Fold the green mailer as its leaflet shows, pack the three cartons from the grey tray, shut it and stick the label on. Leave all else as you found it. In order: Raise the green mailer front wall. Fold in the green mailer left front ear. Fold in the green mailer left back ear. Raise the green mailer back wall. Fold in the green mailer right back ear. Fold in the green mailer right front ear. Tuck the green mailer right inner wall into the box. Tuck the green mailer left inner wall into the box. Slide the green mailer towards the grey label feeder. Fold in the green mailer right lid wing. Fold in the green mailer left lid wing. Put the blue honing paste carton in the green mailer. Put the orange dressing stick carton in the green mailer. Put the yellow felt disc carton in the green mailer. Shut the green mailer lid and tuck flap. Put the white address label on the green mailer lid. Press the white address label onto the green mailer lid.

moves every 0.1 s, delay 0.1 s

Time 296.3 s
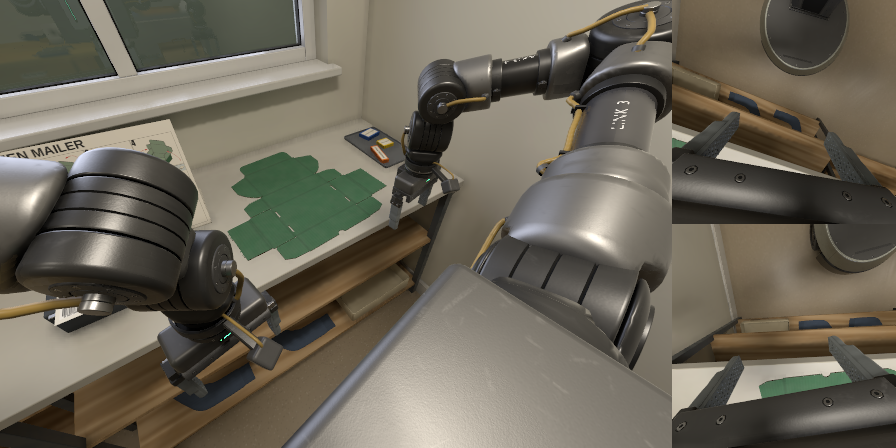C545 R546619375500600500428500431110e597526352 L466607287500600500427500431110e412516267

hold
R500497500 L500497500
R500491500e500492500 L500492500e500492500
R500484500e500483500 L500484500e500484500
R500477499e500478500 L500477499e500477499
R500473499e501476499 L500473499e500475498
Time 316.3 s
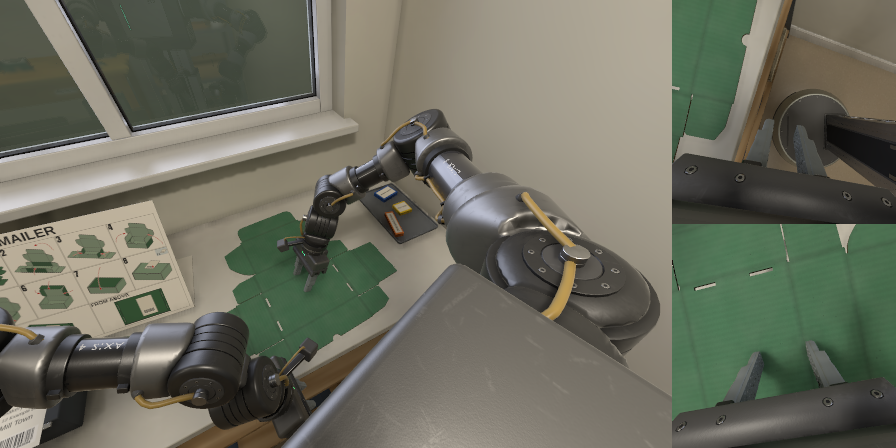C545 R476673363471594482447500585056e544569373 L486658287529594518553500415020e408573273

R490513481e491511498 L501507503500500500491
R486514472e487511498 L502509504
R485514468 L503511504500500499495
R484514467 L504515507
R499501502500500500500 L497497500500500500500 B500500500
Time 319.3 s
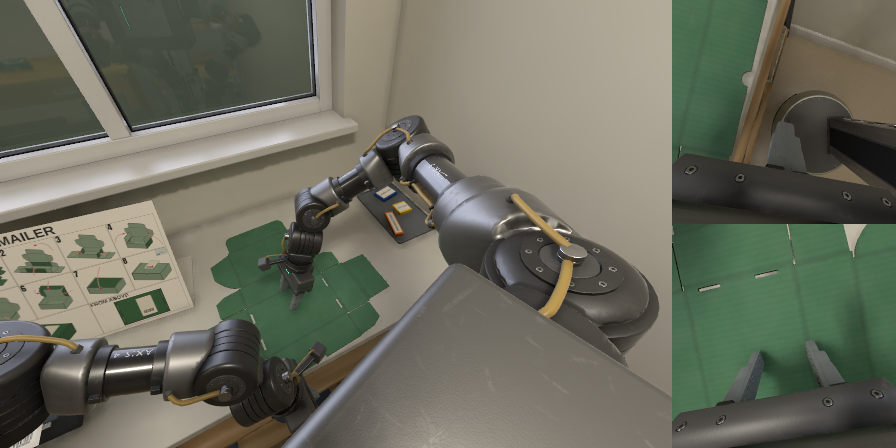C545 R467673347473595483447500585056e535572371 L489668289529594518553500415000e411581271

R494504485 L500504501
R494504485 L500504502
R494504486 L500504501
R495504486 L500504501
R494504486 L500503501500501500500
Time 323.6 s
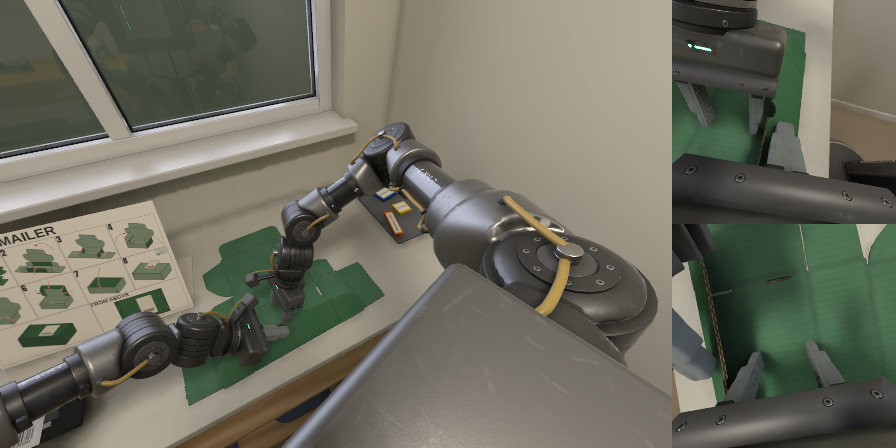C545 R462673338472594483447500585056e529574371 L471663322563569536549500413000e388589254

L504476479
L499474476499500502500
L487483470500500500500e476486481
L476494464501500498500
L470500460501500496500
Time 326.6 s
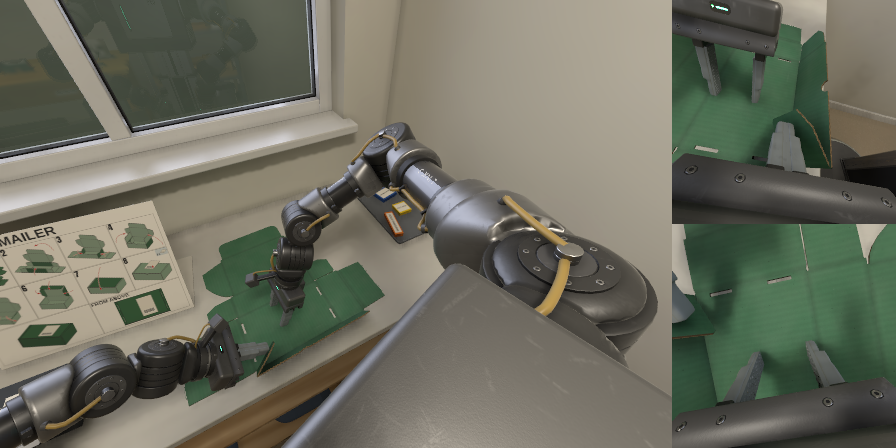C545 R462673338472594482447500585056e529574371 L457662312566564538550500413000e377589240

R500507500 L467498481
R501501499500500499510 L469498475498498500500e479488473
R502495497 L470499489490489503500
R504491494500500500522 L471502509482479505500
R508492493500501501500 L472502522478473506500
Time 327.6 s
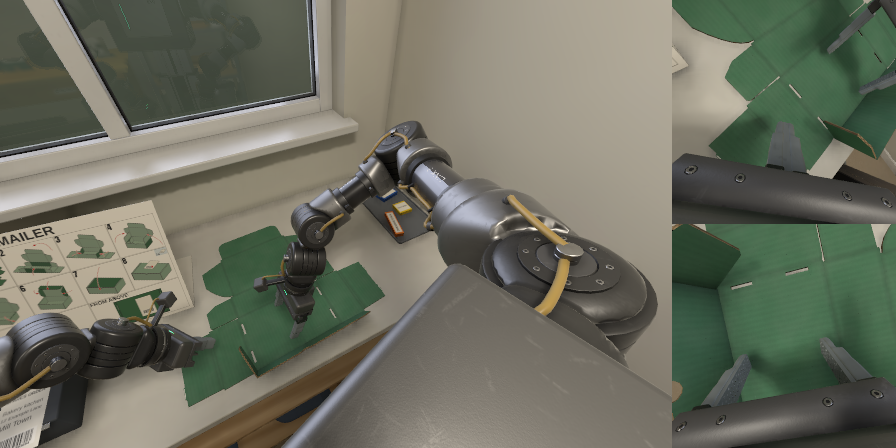C545 R469671331470594483450500586090e536574371 L426663317531588536593481468000e376577244

R501514500e497506498 L478502522490464507500
R500514500 L479502522492464507500
R500512500 L480504520492464507500
L481507519493466507500
L487512516494475507500
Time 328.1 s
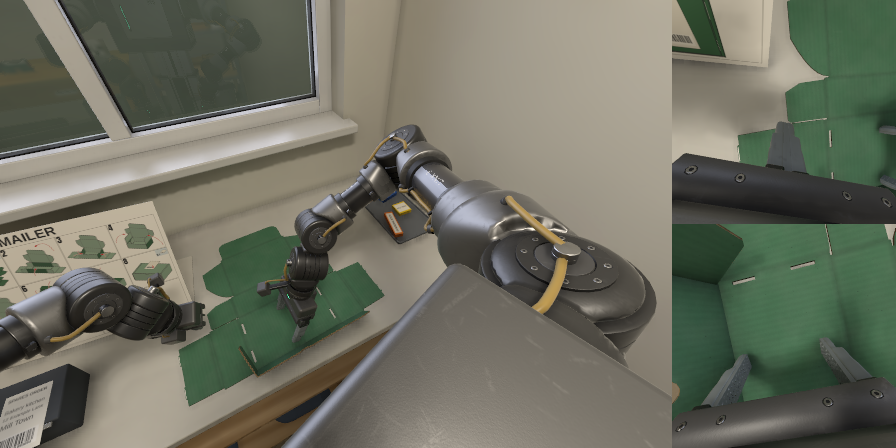C545 R469673332470594483449500586090e535575371 L414664329495596529592493538000e389577260

L495516510496486506500
L499512504498494503500
L500506501499498501500
L499502501
hold
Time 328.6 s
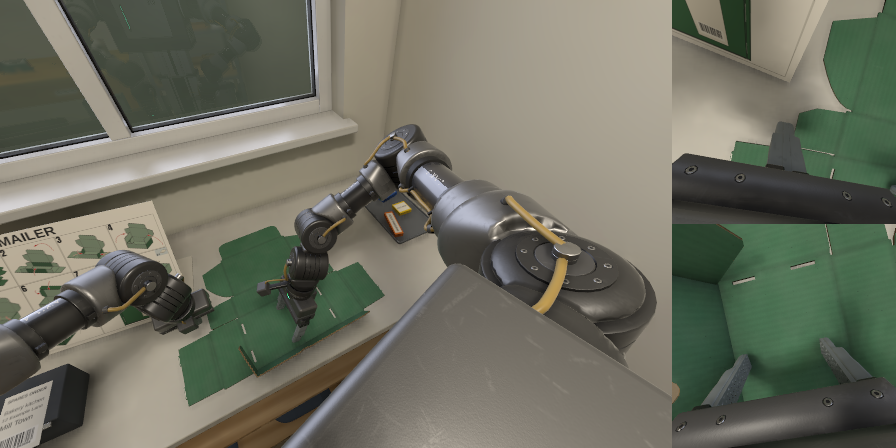C545 R469673332470594483449500586090e535575371 L413668331487596524586499550000e397579265

hold
hold
hold
L499502502
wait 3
L500509502
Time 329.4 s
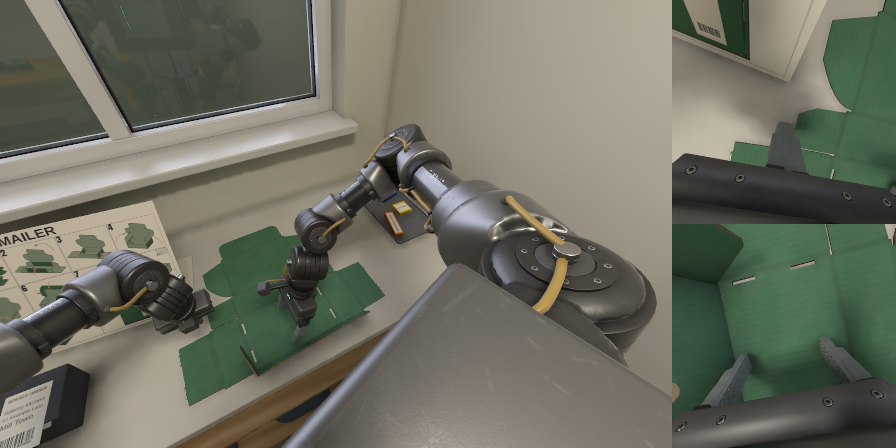C545 R469673332470594483449500586090e535575371 L413669332487596524586499550000e397579265

L501516502
L501517502
L502512503
L505507505
L508503506
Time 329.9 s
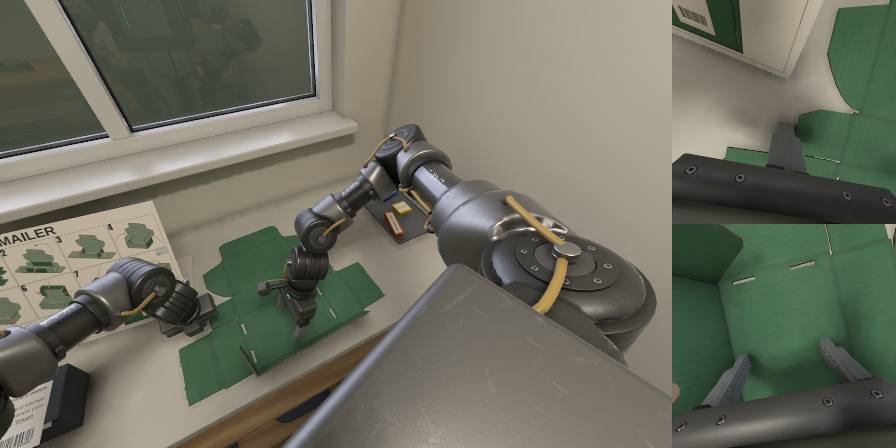C545 R469673332470594483450500586090e535575372 L414674333486596524586500550000e400582266

R500512500 L508504506
L505503505
R500512500500501500500 L503501504
L503498504
L504494504
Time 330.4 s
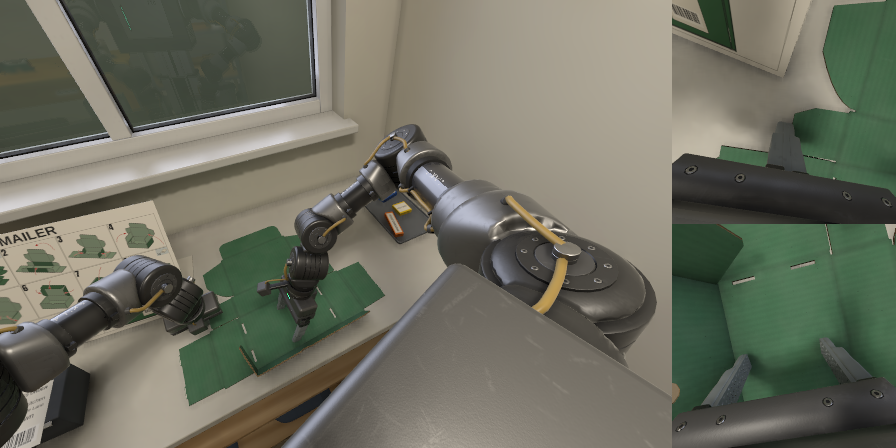C545 R470673332470594483450500586090e536575371 L416674333486596524586500550000e402582267

L505488505
L507484506501501497500
L510480508501503495500
R500512500500500500500 L513481510501510493500
L517483512501519491500
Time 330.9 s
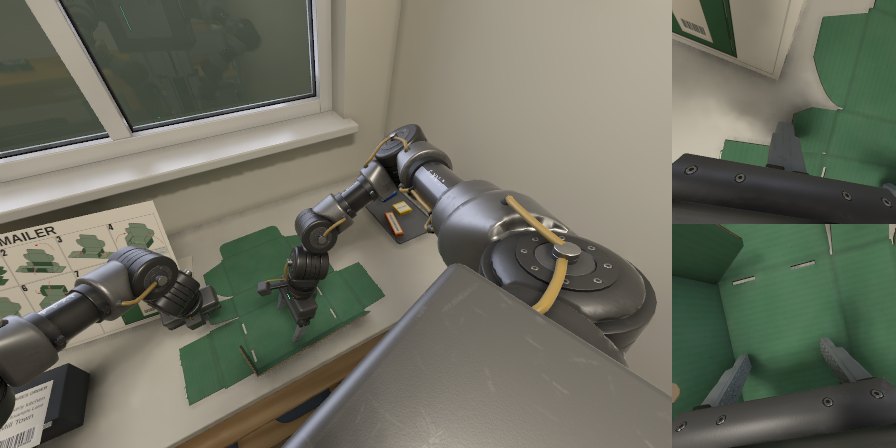C545 R470673332470594483450500586090e536575371 L418666334490596524588497548000e399577267

L520489513502531491500
L524495515504540492500
L528505516508545491500
L531512517512548490500
L534520518517548490500
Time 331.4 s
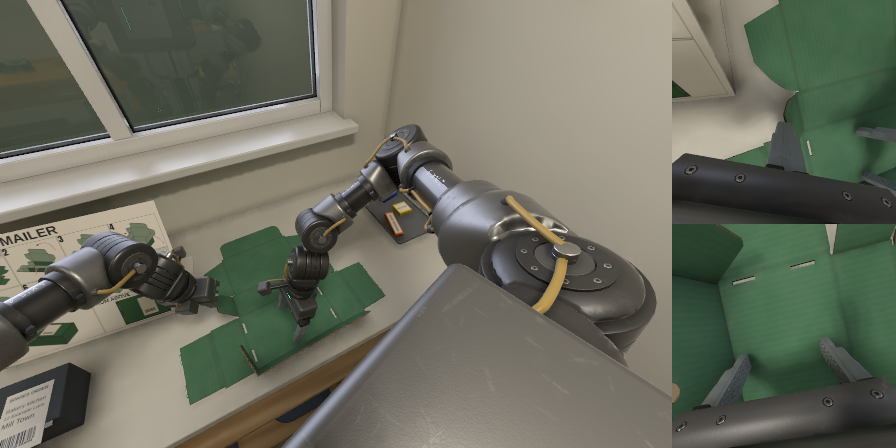C545 R470674333470594483450500587090e536576372 L425659341520594529598483488000e396572267

L535529518520545491500
L531537515521542494500
R499503505 L494503503497496501510
R499503505500500499500 L486475504491480502505
R499504502 L487479499
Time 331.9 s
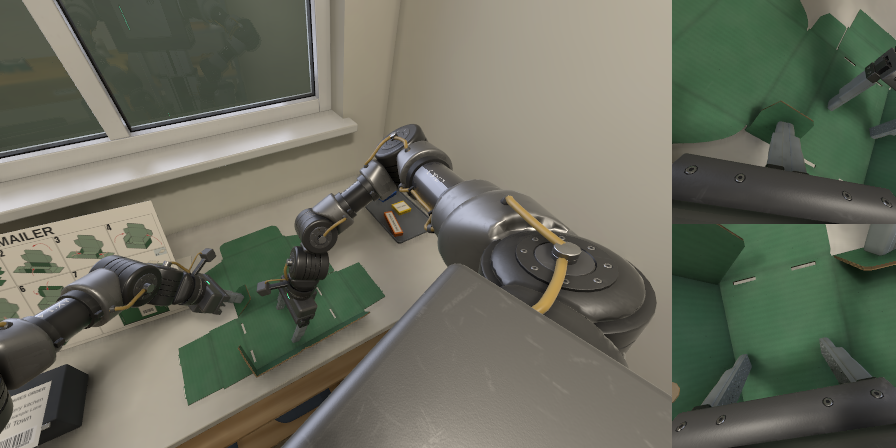C545 R470673331470594483450500587090e537574370 L434659346541585533583481447000e397574264

L501501496
hold
hold
L500500501
L500500500500500500540
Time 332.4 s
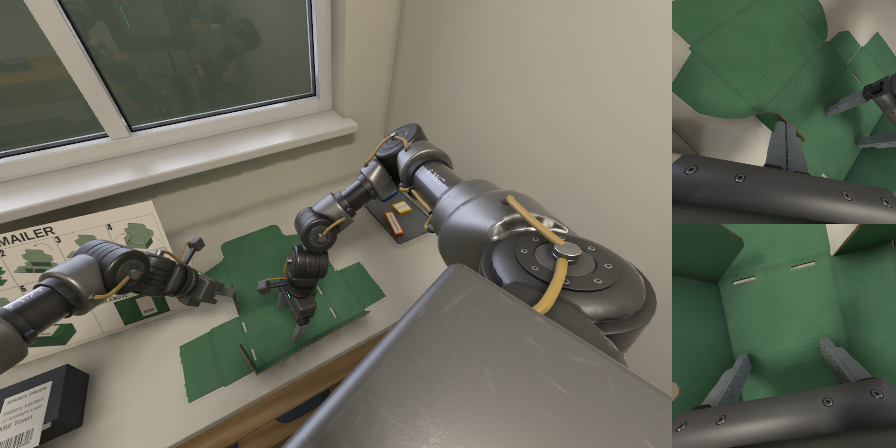C545 R469673332470594483450500587090e536575371 L433658345539586533584481450000e397574265

R500506500 L500501500500500500540
R500509500 L500501501500501500500
R500511500 L503502501501504499487
R500513500 L506502501502508499500
L506504503504511500500
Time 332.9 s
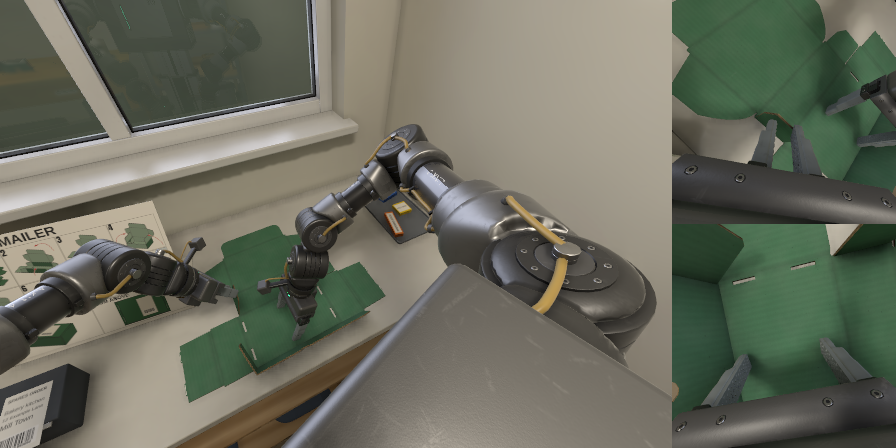C545 R469673333470594483450500587090e536575371 L435658346541585533582481446006e397574266

L507507506506513501500
L511510508508516501500
L514513510510519500500
L514515510512519499500
L512516509512517498500
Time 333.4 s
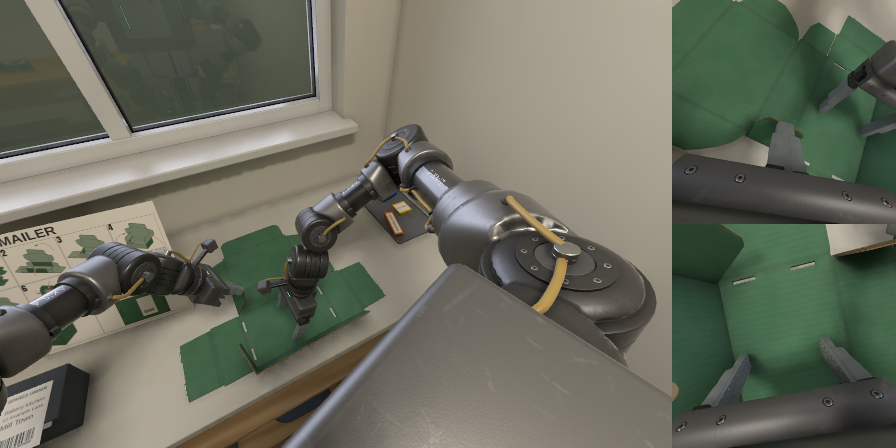C545 R469673333470594483450500587090e536575371 L441662349551580532561492421000e403578269

L508516505511513497500
L504516502508509496500
L500514501505505497500
L499512501502502498500
L499508502
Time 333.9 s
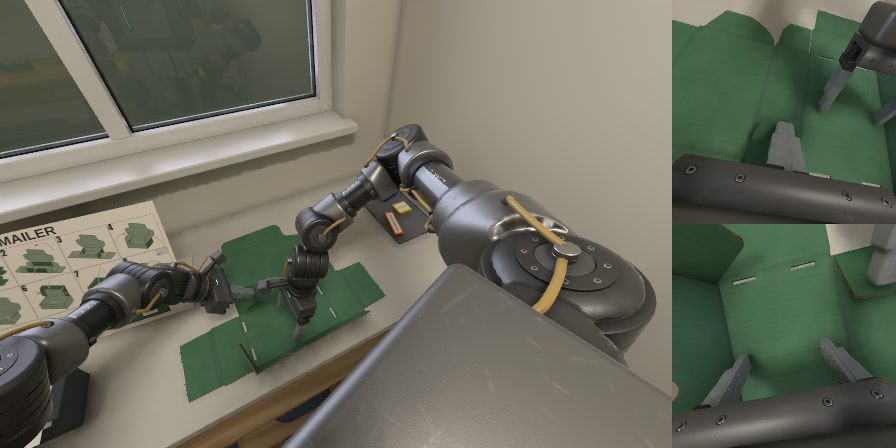C545 R469673333470594483450500587090e536575371 L444668350560573533548500412000e409586269

L499503502500499499500
L491491500501499498500
L483480497502500496500
L476474494504500492500
L476476492505500489519
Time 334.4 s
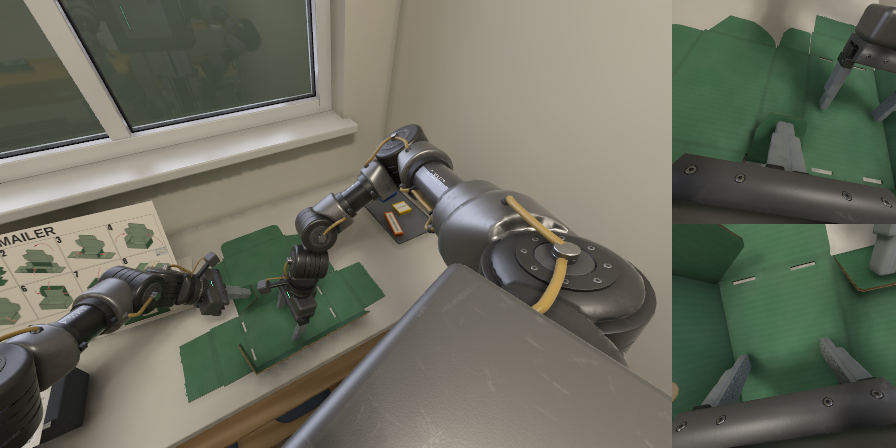C545 R469673333470594482450500587090e536575371 L439663349563569535549500413000e400583265

L485484494504499492500
L500492495502499496538
L508496496501499498500
L508497496501498499540
L507496497500498499528
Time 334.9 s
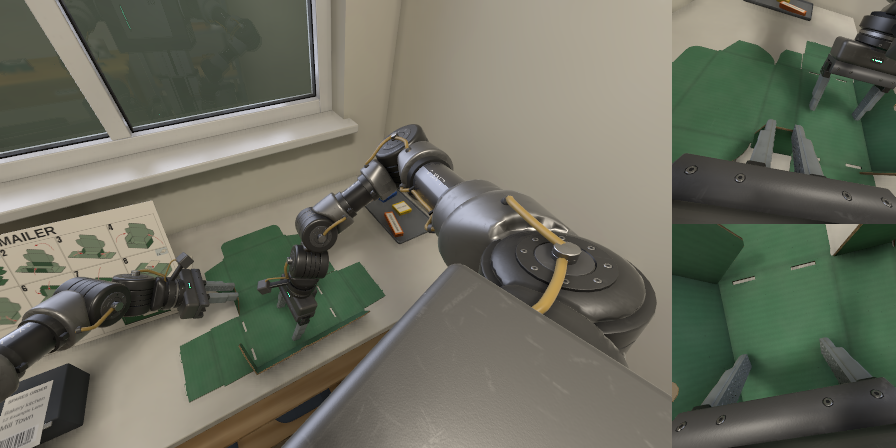C545 R469673333470594483450500587090e536575371 L437656345569561540550500414037e390583258

L506497496500498498533
L506498497
L505500498501498499525
L499507503500497499500
L494517506500497499513
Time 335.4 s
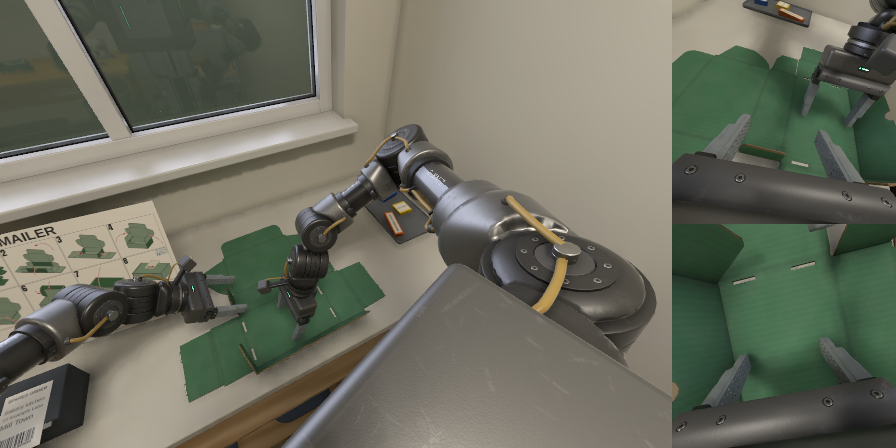C545 R469673333470594483450500587090e536575371 L440655343568559544554500416096e388584255

L492528507500497500500
L494533506500498500500
L497530504499498500500
L499523502
L499514501500499500500
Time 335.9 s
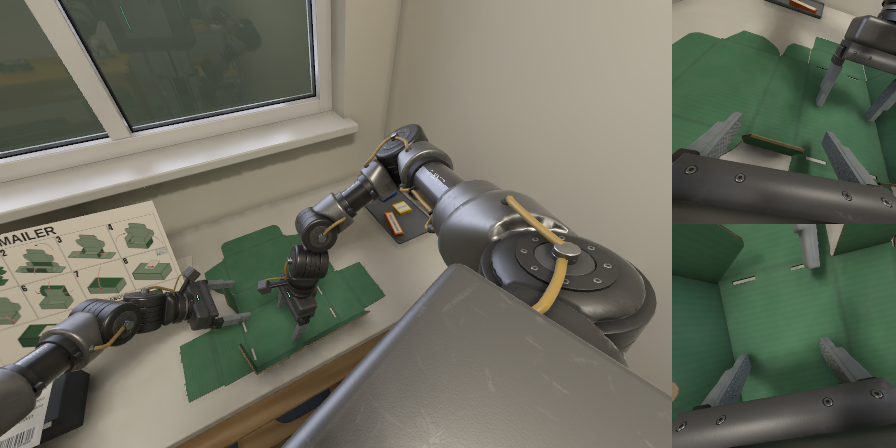C545 R469673333470594483450500587090e536575371 L438668345566559546557500418104e395593257

hold
hold
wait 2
L499501502
L500501501
L503502498
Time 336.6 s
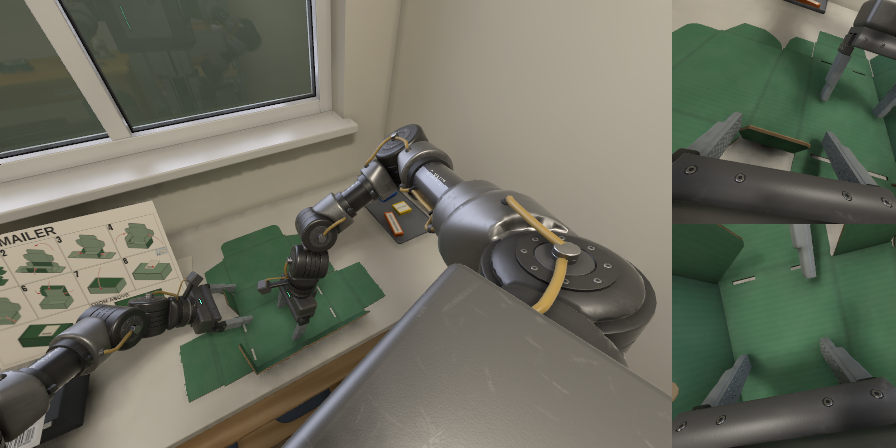C545 R469673333470594483450500587090e536575371 L438670345566559547558500418104e396594257

L506498498499497498500
L509491500498492495500
L510483501498488491500
L512479499499486487500
L513477495501487486500
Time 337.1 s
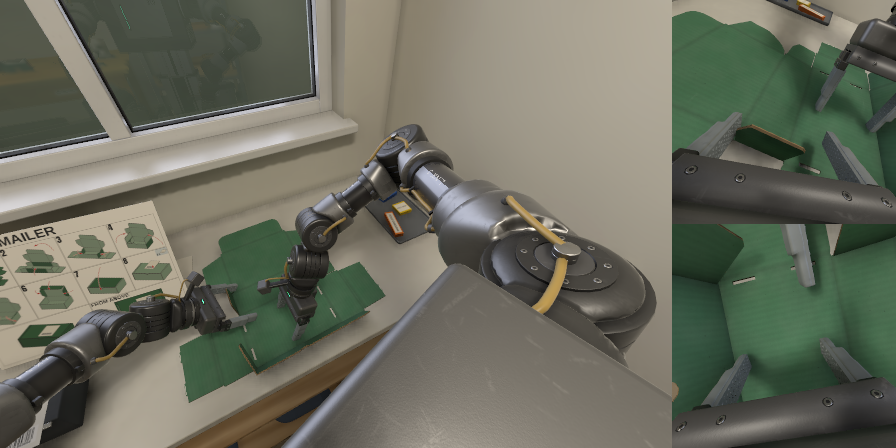C545 R469673332470594482450500587090e536575371 L442665344564554554567493426105e390596250

L515478491502489486500
L515482487501493488500
L515487484500497490500
L515492481500501492500
L514496477499505494500
